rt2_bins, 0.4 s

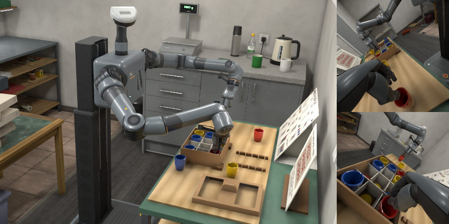R 583 -157 77, -7 8 -99, -7 99 9, 0, tips 16 40 123, 24 52 125, 6 51 124, -14 43 56. L 534 298 101, -6 -3 -100, 1 100 -3, 25, tips 17 -26 124, 25 -67 125, 6 -67 124, -13 -40 67. Base. Camera 824 -1721 878, -27 89 -37, 95 31 5

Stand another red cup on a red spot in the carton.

0 128 128 127 128 128 128 255 125 107 138 129 140 133 128 136 132 128 128 128 128 128 117 128 128 128 218 128 123 128 128 133 128 128 131 129 128 128 128 128 128 128
